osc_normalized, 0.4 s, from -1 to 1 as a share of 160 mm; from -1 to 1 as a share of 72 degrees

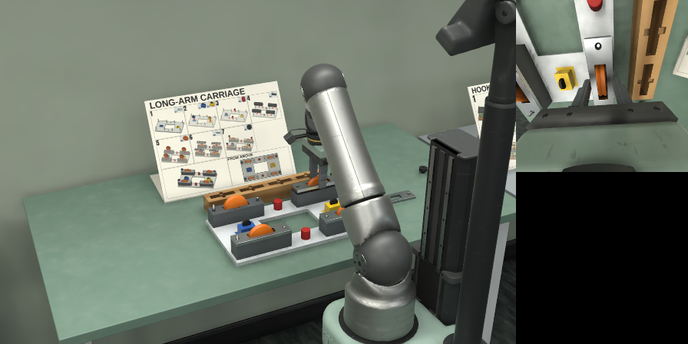R -112 -555 75, 0 0 -100, 0 -100 0, 41. Base. Camera 704 950 959, -35 -82 -45, -92 40 -3

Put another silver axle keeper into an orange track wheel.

[0.002, -0.001, -0.042, 0.000, 0.000, 0.000, -0.02, 0.000, 0.000, 0.000]
